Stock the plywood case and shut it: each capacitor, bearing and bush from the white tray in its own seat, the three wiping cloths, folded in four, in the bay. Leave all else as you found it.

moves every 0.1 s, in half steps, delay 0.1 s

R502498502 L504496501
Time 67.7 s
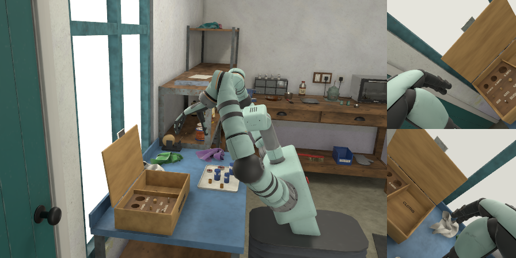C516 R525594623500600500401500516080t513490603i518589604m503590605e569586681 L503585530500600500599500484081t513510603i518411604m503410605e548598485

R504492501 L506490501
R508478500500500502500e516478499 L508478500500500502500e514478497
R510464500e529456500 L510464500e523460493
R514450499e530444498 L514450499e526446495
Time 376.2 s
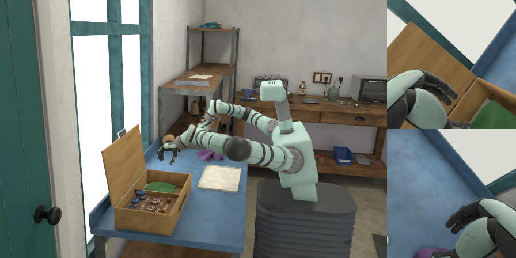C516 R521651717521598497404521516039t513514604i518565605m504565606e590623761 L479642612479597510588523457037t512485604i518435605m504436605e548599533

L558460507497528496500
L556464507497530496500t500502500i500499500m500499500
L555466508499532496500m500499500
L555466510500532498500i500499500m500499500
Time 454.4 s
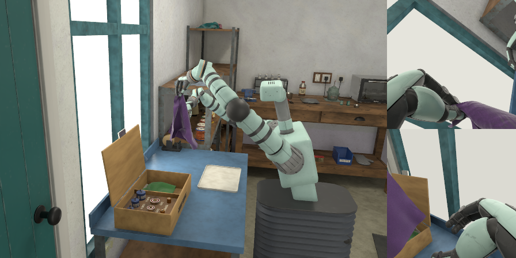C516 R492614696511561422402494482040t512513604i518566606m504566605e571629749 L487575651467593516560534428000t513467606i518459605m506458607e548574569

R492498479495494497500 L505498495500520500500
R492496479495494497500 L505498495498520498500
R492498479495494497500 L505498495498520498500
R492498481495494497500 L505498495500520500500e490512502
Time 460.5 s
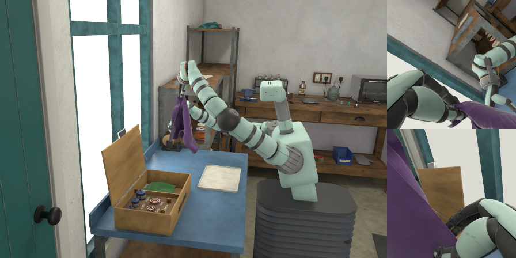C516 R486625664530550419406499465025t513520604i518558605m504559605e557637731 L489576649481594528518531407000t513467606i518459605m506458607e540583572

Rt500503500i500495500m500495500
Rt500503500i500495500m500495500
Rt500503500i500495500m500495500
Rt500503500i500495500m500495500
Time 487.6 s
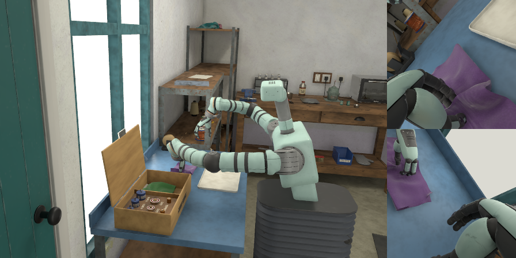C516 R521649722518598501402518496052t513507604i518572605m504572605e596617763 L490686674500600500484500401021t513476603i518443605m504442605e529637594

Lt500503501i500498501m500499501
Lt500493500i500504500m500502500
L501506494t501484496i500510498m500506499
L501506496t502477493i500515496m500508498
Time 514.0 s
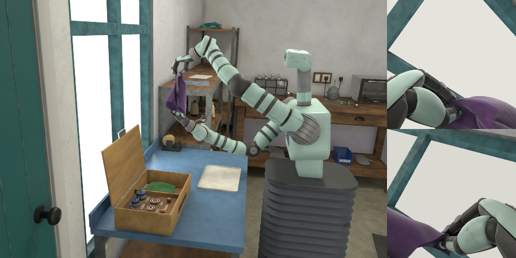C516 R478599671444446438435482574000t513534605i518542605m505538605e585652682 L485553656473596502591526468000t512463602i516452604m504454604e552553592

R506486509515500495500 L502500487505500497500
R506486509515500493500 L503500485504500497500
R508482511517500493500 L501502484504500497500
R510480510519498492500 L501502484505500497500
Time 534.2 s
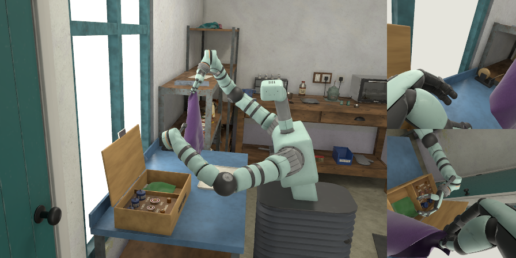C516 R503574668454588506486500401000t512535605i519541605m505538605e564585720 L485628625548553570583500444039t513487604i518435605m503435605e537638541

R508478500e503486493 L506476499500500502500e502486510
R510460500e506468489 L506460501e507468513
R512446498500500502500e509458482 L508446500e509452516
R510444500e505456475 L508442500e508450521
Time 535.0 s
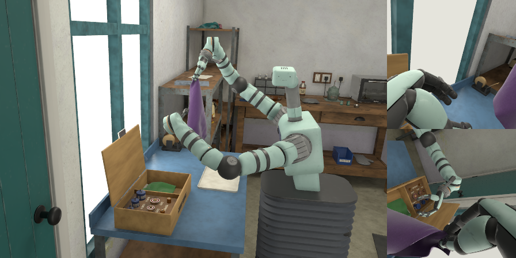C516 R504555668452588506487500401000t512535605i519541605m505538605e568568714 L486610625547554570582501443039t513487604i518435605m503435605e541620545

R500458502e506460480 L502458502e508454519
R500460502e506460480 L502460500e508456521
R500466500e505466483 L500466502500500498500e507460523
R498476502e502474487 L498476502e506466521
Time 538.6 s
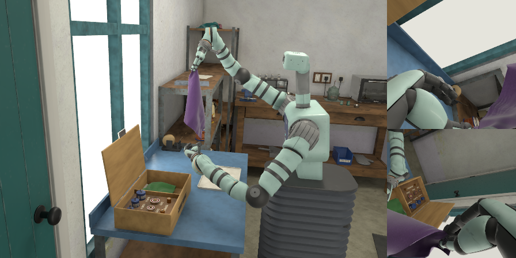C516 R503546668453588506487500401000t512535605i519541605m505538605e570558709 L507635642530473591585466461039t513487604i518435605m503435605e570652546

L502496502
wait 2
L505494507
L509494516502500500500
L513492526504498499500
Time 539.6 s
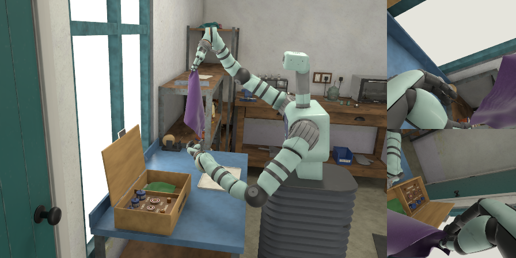C516 R503546668453588506487500401000t512535605i519541605m505538605e570558709 L510633651528468590586465462039t513487604i518435605m503435605e569654550

L517490533507498496500
L517490533508498498500
L514490532508496498500
L514490528505496497500
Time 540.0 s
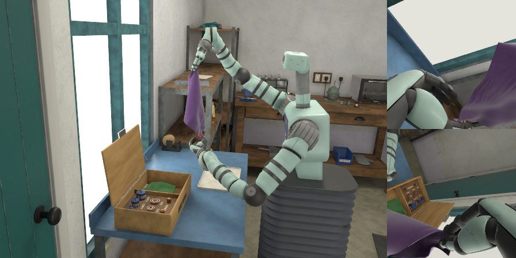C516 R503546668453588506487500401000t512535605i519541605m505538605e570558709 L513631658525461589586466461039t513487604i518435605m503435605e569655555

L513490524505498497500
L510492518505498497500
L507494513
L505496507
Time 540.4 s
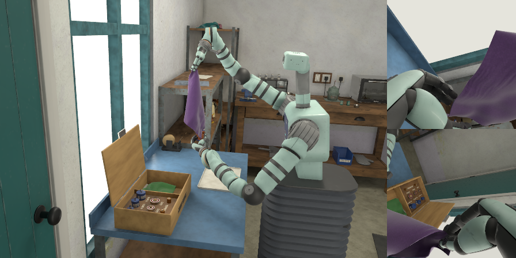C516 R503546668453588506487500401000t512535605i519541605m505538605e570558709 L514630662523458588586466461039t513487604i518435605m503435605e568655557

hold
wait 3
Lt500495500i500505500m500505500
hold
Lt500495500i500505500m500505500
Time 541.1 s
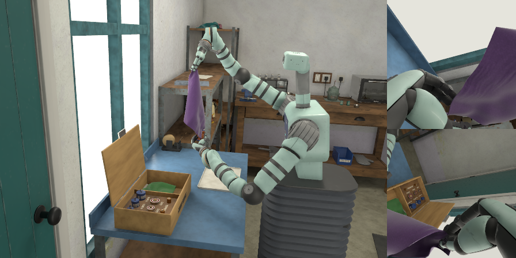C516 R503546668453588506487500401000t512535605i519541605m505538605e570558709 L514630662523458588586466461033t513484605i518438605m503438605e567655557

Lt500496500i500506500m500505500
Lt500496500i500506500m500505500
Lt500496500i500506500m500505500
Lt500496500i500506500m500505500
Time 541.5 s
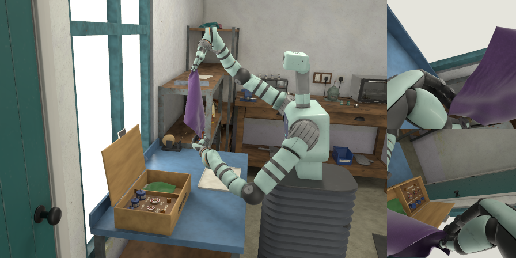C516 R503546668453588506487500401000t512535605i519541605m505538605e570558709 L514630662523458588586466461023t513479605i518445606m504444605e567655557

Lt500496500i500506500m500505500
Lt500496500i500506500m500505500
Lt500495500i500506500m500505500
Lt500495500i500506500m500505500
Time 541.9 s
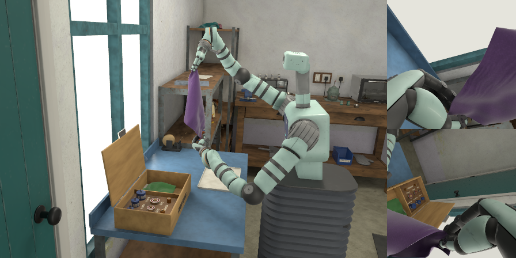C516 R503546668453588506487500401000t512535605i519541605m505538605e570558709 L514630662523458588586466461012t513475605i518451606m504450605e567655557

Lt500495500i500506500m500505500
Lt500495500i500507499m500505500
Lt500495500i500507498m500505500
Lt500495500m500505500
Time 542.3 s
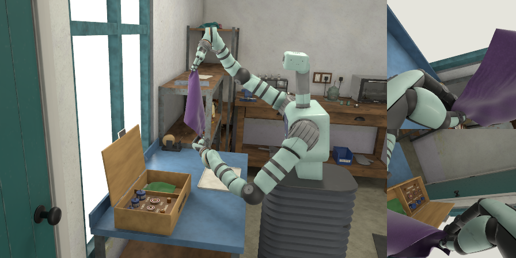C516 R503546668453588506487500401000t512535605i519541605m505538605e570558709 L514630662523458588586466461001t513470605i518458606m504455606e567655557

Lt500494500m500506500
Lt500492500m500505500
Lt500494499i499501500m500501499
Lt501486495i498508497m500505497
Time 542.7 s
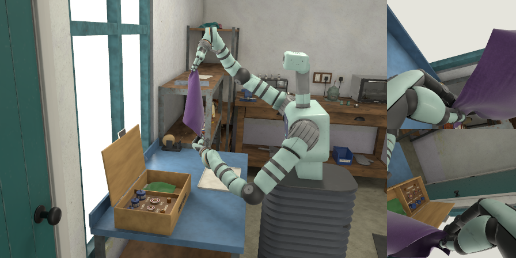C516 R503546668453588506487500401000t512535605i519541605m505538605e570558709 L514630662523458588586466461000t512469606i519457606m503459607e567655557

Lt502477492i497514494m501509496
Lt503473489i497518492m501511495
hold
Li495515493
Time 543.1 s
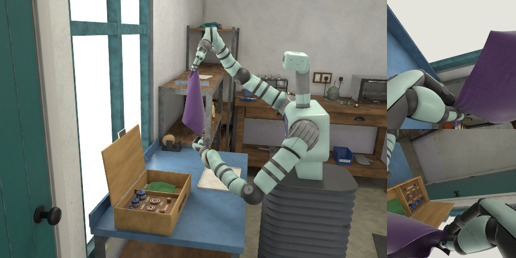C516 R503546668453588506487500401000t512535605i519541605m505538605e570558709 L514630662523458588586466461000t512468606i520460605m505460606e567655557

hold
hold
hold
hold
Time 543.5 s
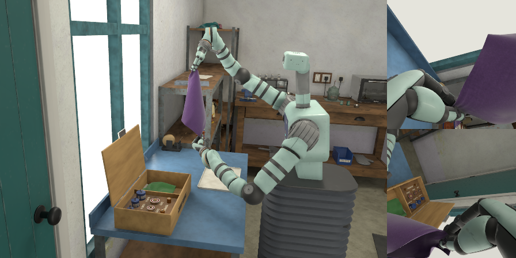C516 R503546668453588506487500401000t512535605i519541605m505538605e570558709 L514630662523458588586466461000t512467606i519460605m505460606e567655557

hold
hold
hold
hold
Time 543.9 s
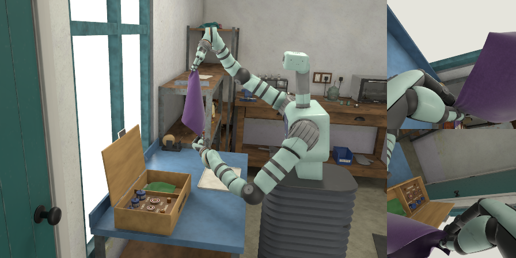C516 R503546668453588506487500401000t512535605i519541605m505538605e570558709 L514630662523458588586466461000t512467606i519460605m505460606e567655557

hold
hold
hold
hold
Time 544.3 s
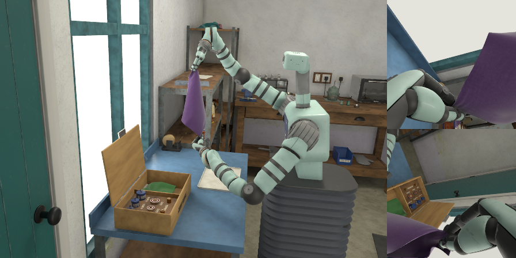C516 R503546668453588506487500401000t512535605i519541605m505538605e570558709 L514630662523458588586466461000t512467606i519459605m505460606e567655557

hold
R505500507498502500500 L499490494496500503500
R509502513494504501500 L497486486493500504500
R508502519492506502500 L497486482491500504500
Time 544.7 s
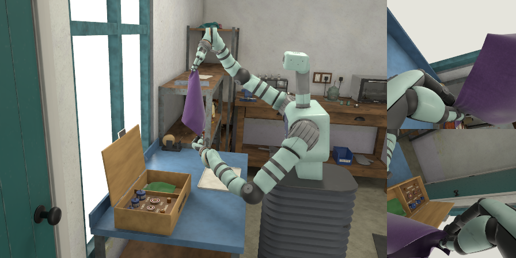C516 R503547669453588505485498401000t512535605i519541605m505538605e570560712 L514629661523461589586466462000t512467606i519460605m505460606e565652554

R508504521492506502500 L495486483487500507500
R510504520492506500500 L494484481485500507500
R510502520490506500500 L494480479485500507500
R509504523488508502500 L493480477485500507500
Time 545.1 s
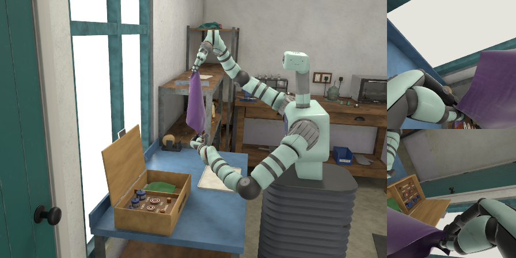C516 R504548674453588502480491402000t513535605i519541605m505538605e570564719 L512627656525471593588466466000t512467606i519460605m505460606e560642546

R511504524488510502500 L493480477483502507500
R511506526488510500500 L493478477484502509500
R511508526488508500500 L491474477482500510500
R511508526488510500500 L491474475480500510500
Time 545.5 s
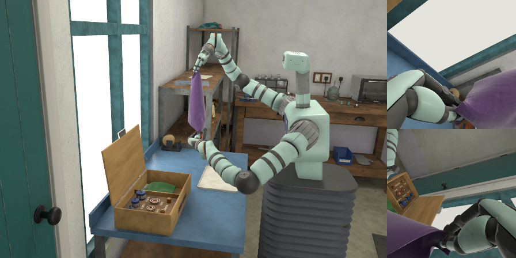C516 R506550679452587497474482405000t513535605i519541605m505538605e572569727 L509623651526485595590467470000t512467606i519460605m505460606e557633540

R511508526486510501500 L491472475480500510500
R511510526486510503500 L491470475480500510500
R512514528486512503500 L489470476480500510500
R512514528484512501500 L489468476478500511500
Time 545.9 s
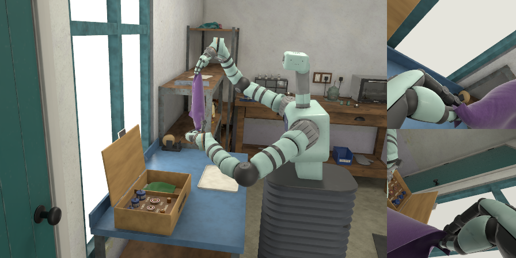C516 R508553685450586493466472410000t513535605i519541605m505538605e576575735 L506618645527502596592470475000t512467606i519460605m505461606e555623535

R511516526484512501500 L489466476476500511500
R511518526484512501500 L489464476476500511500
R511518526484512501500 L489462476476502511500
R511520524484514501500 L489460478476502511500
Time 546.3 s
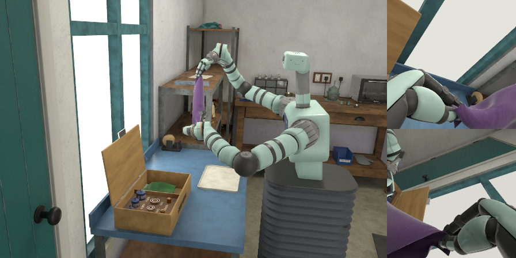C516 R510557691448584487458461418000t513535605i519541605m505538605e580583743 L503612640526522594594473480000t512467606i519460605m505461606e553611533

R511522522484514501500 L488460480476500513500
R511522522484512501500 L488458480474500513500
R511524522482512503500 L488456482474500511500
R512526518482514503500 L491454484474500511500
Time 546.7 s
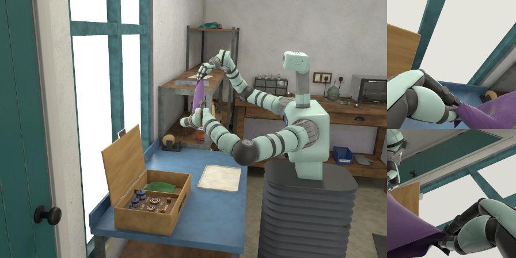C516 R511563696445581481451451428000t513534605i519541605m505537605e586591750 L500604635524542588596478485000t512467606i519460605m505461606e552600533

R511528516482514502500 L489454486474500513500
R509528516482514502500i497485493 L489452488474500513500
R509528515482514502500 L490452490474500513500
R510528510484514501500 L490452492474500513500
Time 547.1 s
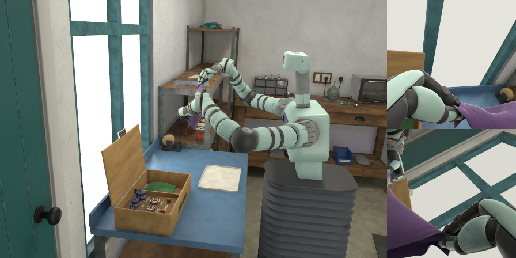C516 R513569699442578477445441442000t513534605i518541605m505537605e593599755 L497595632519560578598485488000t512467606i519460605m505461606e550590536

R510530508484514501500 L493452493474500513500
R507530507482514502500 L493450495474500513500
R507530505482514502500 L491450496474500511500
R509532502482514503500 L492452500474500511500
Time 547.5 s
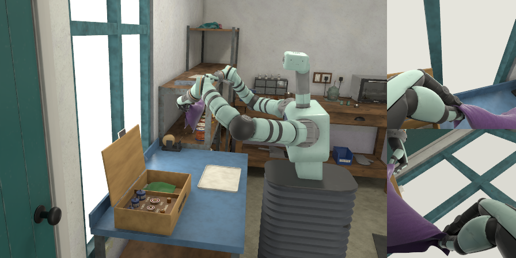C516 R514577701438574473440433456000t513534605i518541605m505537605e599606758 L495585631513576564599491490000t512466606i519459605m505462606e548580541

R509532502482514503500 L492452502474500513500
R506530499484514501500e512546498 L495452503474500513500
R505530495484514501500 L495454505474500513500
R505530493484514501500 L493456507476500513500
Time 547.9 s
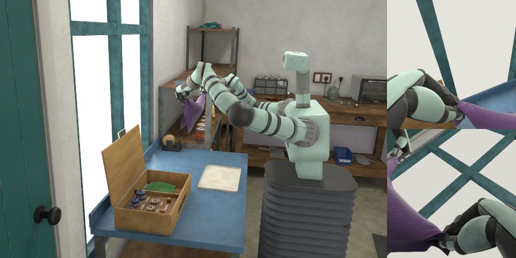C516 R515584701434569471437428472000t513534605i518541605m505536605e603615758 L492576631506588547600499491000t512466606i519459605m505462605e548570550

R507528493484512503500 L493456507476500513500
R506526491484512503500 L496456509476500511500
R504526489484512501500 L496458513476500511500m500507496
R504526489486512501500 L496460513478500513500
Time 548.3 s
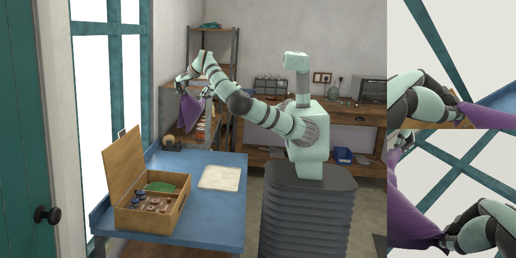C516 R515590699430564469436424487000t513534605i518542605m505536604e604626755 L490567633498595530599505490000t512466606i519459605m504462605e548562560

R506524487486512503500 L496462513480500512500
R505522485486512503500 L499464515480500510500
R503520483486512501500 L499466515480500510500
R503520483488510500500 L499468516480500510500
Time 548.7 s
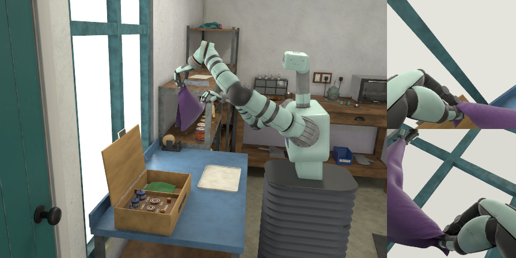C516 R516596696426560469436423501000t513534605i518542605m505536604e603636749 L489560636491598515599511489000t512465605i519459605m502463605e549556570

R503518483488510502500 L499470516482500510500
R503516483488510502500 L499470516482500510500
R503514483490510502500 L499474515484500509500
R503512483490508502500 L499476515485500509500
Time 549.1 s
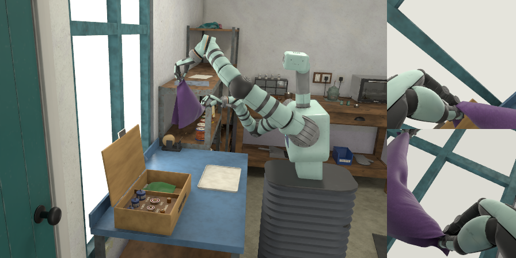C516 R516600693423556469438423513000t513534605i518542605m505536604e602645742 L488554640485599501598515487000t512465605i519459605m502463605e552552581

R503512483490508502500 L501478514485500509500
R503510483490508500500 L500480512487500507500
R503508483492506500500 L500482512489500506500
R501506485494506501500 L502484510489500506500
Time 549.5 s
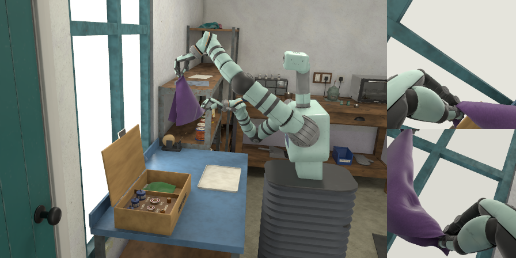C516 R516603690421554470439424522000t513534605i518542605m505536604e601651735 L487550643480598491597519485000t512465605i519459605m502463605e555549590

R502504489494506501500 L502486508491500506500
R502502491 L503492504495500503500
R503498495
L504496497
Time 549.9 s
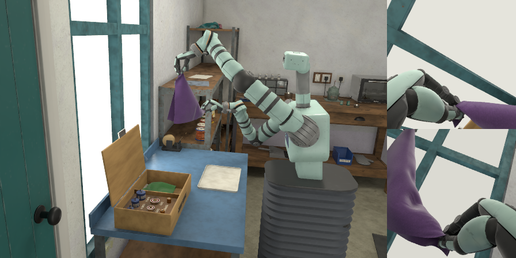C516 R516604689420553470440424526000t513534605i518542605m505536604e601653732 L487549644478596486597520484000t512465605i519459605m502463605e556549594

R502496498
hold
hold
hold
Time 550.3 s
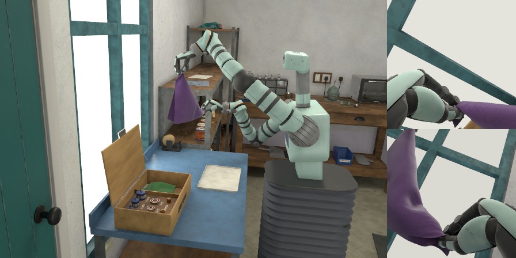C516 R516604689420553470440424526000t513534605i518542605m505536604e601653732 L487548644477596486597520484000t512465605i519459605m502463605e556549594

R501496496 L503498495
L503498493
R501498496 L503498493
hold
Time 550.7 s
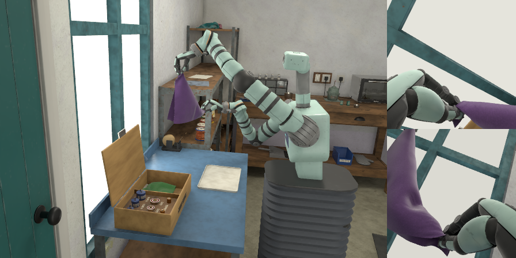C516 R516604689420553470440424525000t513534605i518542605m505536604e600653731 L487548644477596486597520484000t512465605i519459605m502463605e556549593

hold
hold
hold
hold
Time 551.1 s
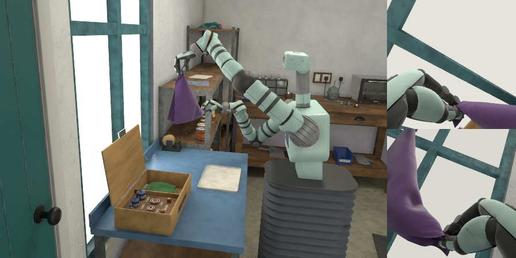C516 R516604689420553470440424525000t513534605i518542605m505536604e600653731 L487548644478596486597520484000t512465605i519459605m502463605e556549593

hold
hold
hold
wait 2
R508496488502498502500 L502498498498502502500
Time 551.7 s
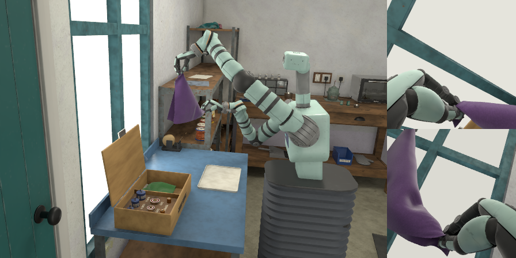C516 R516604689420553470440424525000t513534605i518542605m505536604e600653731 L487548644478596486597520484000t512465605i519459605m502463605e556549593

R512498479507498503500 L502498500498506502500
R517500472511498502500 L500500502498510500500
R522500465513496502500 L500500502496512501500
R523500463513496502500 L500500502496512501500
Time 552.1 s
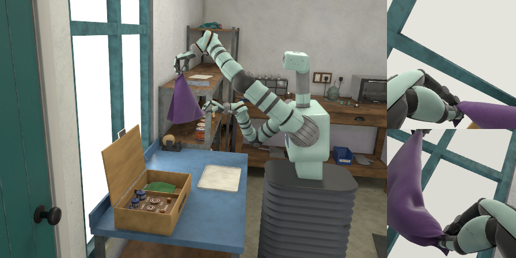C516 R518605684420553472441422520000t513534605i518542605m505536604e600654730 L486549645476596486595521478000t511465605i519459605m502463605e555549593

R523500461513496502500 L498500502496512503500
R521500461513496502500 L498502502496512503500
R519500464513496502500 L500500502496512501500
R519502462512498500500 L500500502496514501500
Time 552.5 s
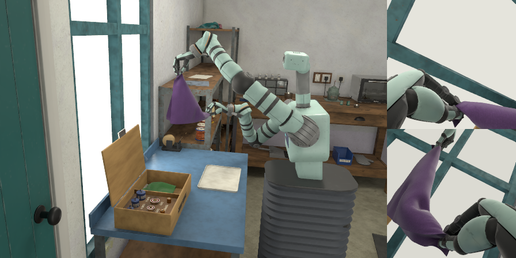C516 R523605676420555475442419511000t513534605i518542605m505536604e598655727 L485550646473595485593521469000t511465605i519459605m502462605e554550592

R519502460512498500500 L500500502496514501500
R515500460510500500500 L500500500498512500500
R513500461508500498500 L500500502498512500500
R513500461508502498500 L500500500496514501500
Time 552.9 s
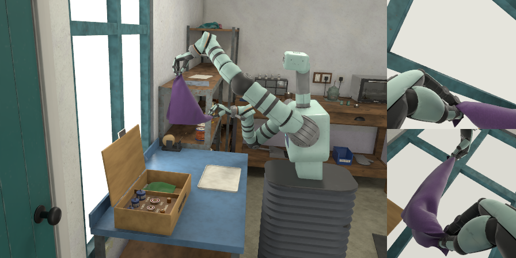C516 R526606668420557479442419504000t513534605i518542605m505536604e594656721 L484550647472595485589520459000t511465605i519459605m502462605e554551591

R512500459508502498500e481500467 L502498502496514501500
R510500459506502499500e481500465 L502498502498512500500
R510500457504504499500e482502461 L502500502498512500500
R508502458504504499500 L502500502498514500500
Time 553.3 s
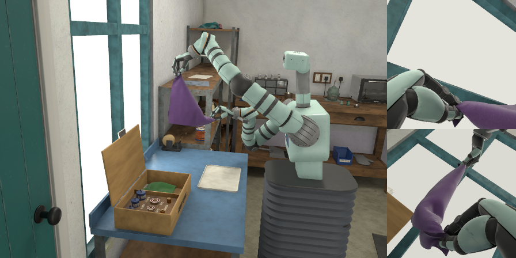C516 R528607660420558484441419501000t513534605i518542605m505536604e590656712 L484550647470594486585520450000t511465605i519459605m502462605e553552590

R508502458505504497500 L502498502498514500500
R508500458505506497500 L502500502496514501500
R506500460504506497500e478492463 L502500502496512501500
R505500462502504498500e476484480 L502500502498510500500
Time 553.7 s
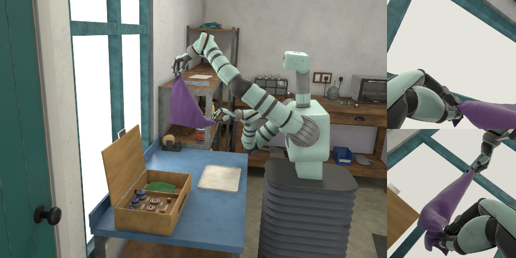C516 R529608651421560489440420501000t513534605i518542605m505536604e587656702 L484551648468594487579518441000t511464605i519460605m502462605e552553590

R506500468502504500500e482488479 L503500504498510500500
R506500476e492494479 L502498502498508500500
R505498483502502498500e497498484 L502498500500506500500
Re498498490
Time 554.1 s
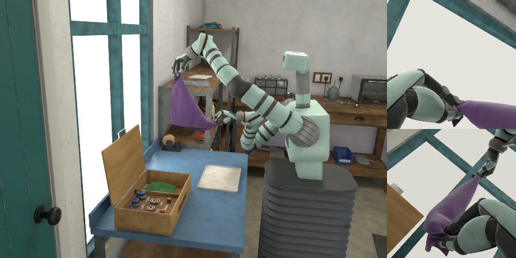C516 R530609645421561492439421501000t513534605i518542605m505536604e584655697 L483551649467594488575517436000t511464605i519460605m502462605e552554589

hold
R502498500
hold
hold
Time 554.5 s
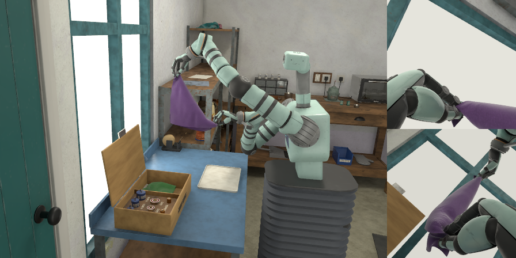C516 R530609644421561493438421501000t513534605i518542605m505536604e584655697 L483551649467594488574518435000t511464605i519460605m502462605e552554589

hold
L504496501
R502496502
hold
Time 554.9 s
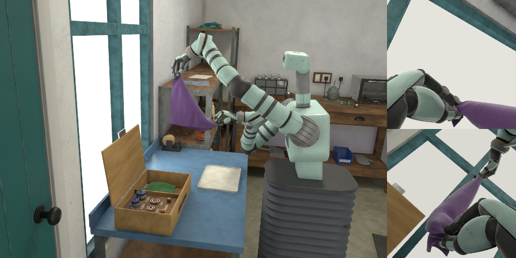C516 R530609644421561493438421501000t513534605i518542605m505536604e584655697 L483551649467594488574518435000t511464605i519460605m502462605e552554590

R502498502
hold
hold
hold
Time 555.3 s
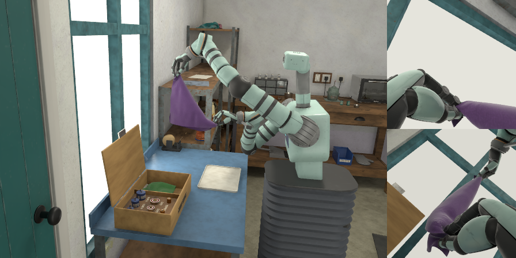C516 R530609644421561493438421501000t513534605i518542605m505536604e584655697 L483551649467594488574518435000t511464605i519460605m502462605e552554590

hold
hold
hold
hold
